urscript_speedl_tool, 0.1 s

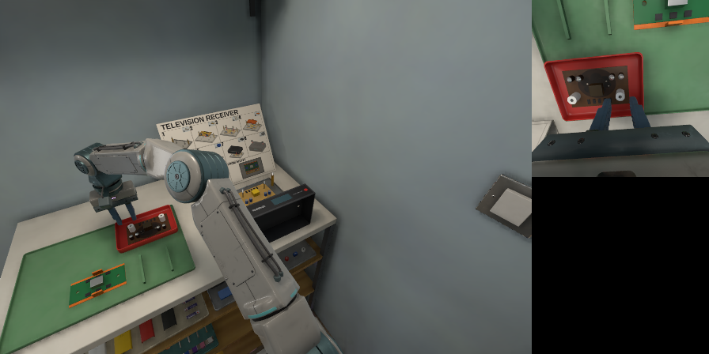R -443 565 521, 1 100 0, -87 1 -49, 30. Base. Camera 1485, 0 61 79, 100 0 0

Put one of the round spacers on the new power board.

speedl(in_tool([-0.002, -0.005, 0.092, -0.03, -0.02, 0.04]), a=5)
rq_move(185)
set_base([0.000, 0.000, 0.00])
